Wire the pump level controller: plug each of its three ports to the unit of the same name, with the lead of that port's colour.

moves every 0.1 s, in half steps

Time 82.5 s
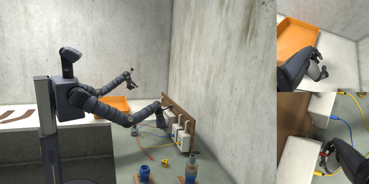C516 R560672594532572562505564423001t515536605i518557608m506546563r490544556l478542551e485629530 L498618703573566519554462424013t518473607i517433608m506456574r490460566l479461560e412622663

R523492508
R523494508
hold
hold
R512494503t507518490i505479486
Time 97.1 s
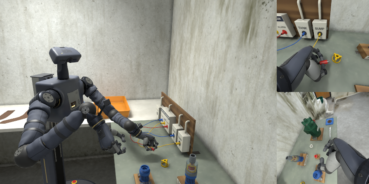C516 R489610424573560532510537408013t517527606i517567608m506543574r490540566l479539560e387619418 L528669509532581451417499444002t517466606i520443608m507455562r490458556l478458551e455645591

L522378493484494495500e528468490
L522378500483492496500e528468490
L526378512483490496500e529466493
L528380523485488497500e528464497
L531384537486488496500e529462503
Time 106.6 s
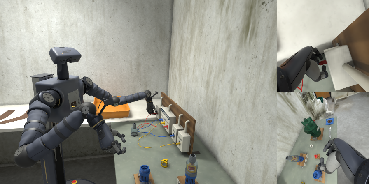C516 R489610424573560532510537408013t517527606i517567608m506543574r490540566l479539560e387619418 L547672662550572452522436426013t517473606i518433607m507457574r490460564l478460558e451634643

Lr500500502l501501502
L503498499
hold
Lm499499501
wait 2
L492492502
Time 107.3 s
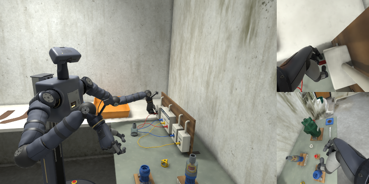C516 R489610424573560532510537408013t517527606i517567608m506543574r490540566l479539560e387619418 L547672662551572453522436426013t517472606i518433608m506456574r490460566l479461559e452633643

L479480503t500505500i499496500m500500501
L465464506t498510502i498490500
L453450505501498498500t498510502e459512530
L437438494506498492500t499506500
L426430482509498487500
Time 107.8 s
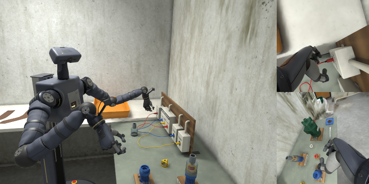C516 R489610424573560532510537408013t517527606i517567608m506543574r490540566l479539560e387619418 L537661662553572455521437425028t515483608i516424608m506456575r490460566l479461559e442637649

L418426475512496486500
L419428473512496486500
L430438475509496487500
L443450481507498490500
L460464488504498493500
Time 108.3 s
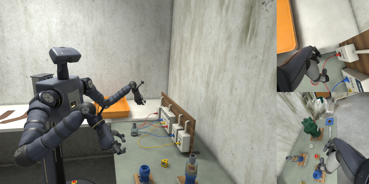C516 R489610424573560532510537408013t517527606i517567608m506543574r490540566l479539560e387619418 L518644657563568463516442420028t516483607i516423608m506456575r490460566l479461559e427644653

L474478492503500495500
L486490496
L496496499500500500500
hold
hold
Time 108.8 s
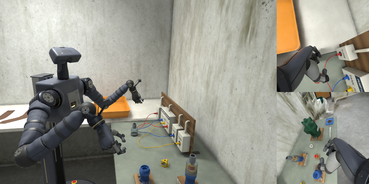C516 R489610424573560532510537408013t517527606i517567608m506543574r490540566l479539560e387619418 L515640656565567465515443419028t516483607i516423608m506456575r490460566l479461559e425645653

hold
hold
hold
hold
hold
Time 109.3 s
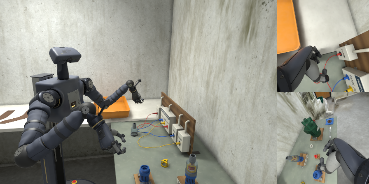C516 R489610424573560532510537408013t517527606i517567608m506543574r490540566l479539560e387619418 L515640656565567465515443419028t516483607i516423608m506456575r490460566l479461559e425645653

hold
hold
hold
hold
hold
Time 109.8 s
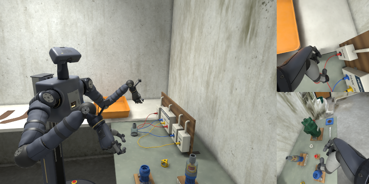C516 R489610424573560532510537408013t517527606i517567608m506543574r490540566l479539560e387619418 L515640656565567465515443419028t516483607i516423608m506456575r490460566l479461559e425645653

done
